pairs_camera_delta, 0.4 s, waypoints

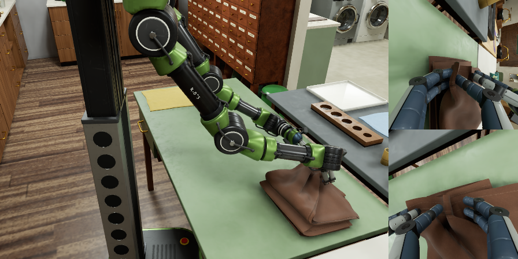R 500 170 1272, 35 59 73, 19 72 -67, 38, tips 0 -28 146, 12 26 147, -12 27 147. L 475 129 1361, 53 82 -20, 15 -33 -93, 1, tips 0 10 143, 12 -8 144, -12 -10 145. Base. Camera 1687, 0 -85 -52

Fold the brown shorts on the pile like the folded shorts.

R: position x=+0 y=+1 z=-1 grip=+1 thumb thumb_x=+0 thumb_y=+1 thumb_z=+0 index index_x=+0 index_y=+1 index_z=+0 middle middle_x=+0 middle_y=+0 middle_z=+0 | L: position x=-2 y=+0 z=+0 grip=-1 thumb thumb_x=+0 thumb_y=-15 thumb_z=-8 index index_x=+0 index_y=+11 index_z=-5 middle middle_x=+0 middle_y=+13 middle_z=-5 | base forward=+0 left=+0 turn_left=+0.0
